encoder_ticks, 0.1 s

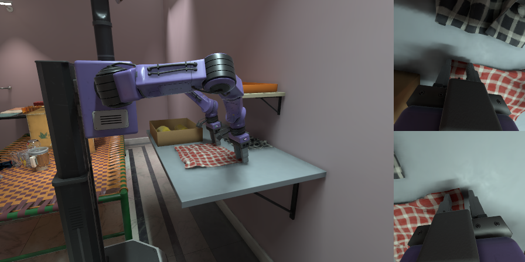R joints 101 29 53 88 -73 -62 76, 576 -147 822, 21 0 -98, 1 -100 0, 43. L joints 102 22 52 86 -70 -61 80, 574 108 821, 21 0 -98, 0 -100 0, 39. Torso joints 741. Base. Camera 57 -903 1191, 36 90 -26, 93 -37 -1
3199,2373,2655,3055,1215,1346,2918,43,3207,2295,2640,3025,1247,1357,2953,39,741,0,0,2048

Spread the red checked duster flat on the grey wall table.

3254,2405,2656,3112,1270,1294,2926,40,3256,2330,2651,3086,1290,1307,2965,37,740,0,0,2048
